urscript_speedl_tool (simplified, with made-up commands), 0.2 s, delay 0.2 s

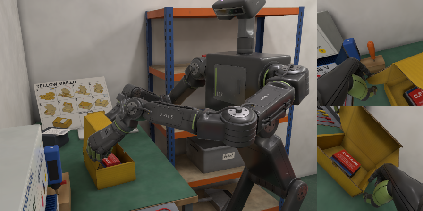R -217 460 1160, -8 99 -6, -78 -10 -62, 19, tips 15 23 124, 16 70 126, 7 44 75, -10 40 66, -21 39 59. L -205 404 856, -19 90 39, 90 0 44, 14, tips 15 -26 124, 15 -67 126, 7 -43 74, -10 -41 66, -21 -40 59. Base. Camera 556, -1 27 96, 100 3 0

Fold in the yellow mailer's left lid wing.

right: speedl(in_tool([-0.001, -0.006, 0.019, 0.00, 0.00, 0.00]), a=5)
right: rq_move(204)
right: set_thumb([0.000, 0.000, 0.000])
right: set_index([0.000, 0.000, 0.000])
right: set_middle([0.000, 0.000, 0.000])
right: set_ring([0.000, 0.000, 0.000])
right: set_little([0.000, 0.000, 0.000])
left: speedl(in_tool([-0.010, 0.075, 0.006, 0.09, 0.02, 0.00]), a=5)
left: rq_move(220)
left: set_thumb([0.000, 0.000, 0.000])
left: set_index([0.000, 0.000, 0.000])
left: set_middle([0.000, 0.000, 0.000])
left: set_ring([0.000, 0.000, 0.000])
left: set_little([0.000, 0.000, 0.000])
set_base([0.000, 0.000, 0.00])
